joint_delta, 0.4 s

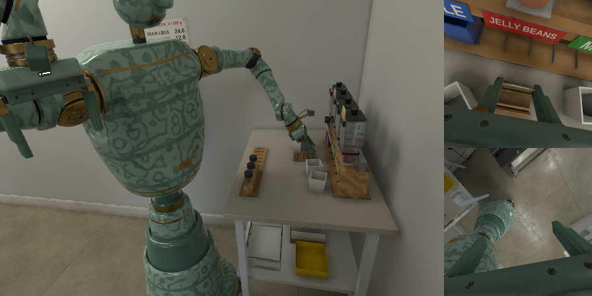R joints -39 99 88 132 -120 157 172, 249 -341 456, 0 0 -100, 0 -100 0, 110. L joints 21 87 -64 106 25 -38 104, 378 538 56, 54 23 -81, 40 -92 0, 49. Torso joints 388. Base. Camera 730 -490 610, -58 68 -45, 79 61 -10

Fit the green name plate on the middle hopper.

R500499500500499501499500 L508533509534537491484496 B500500500
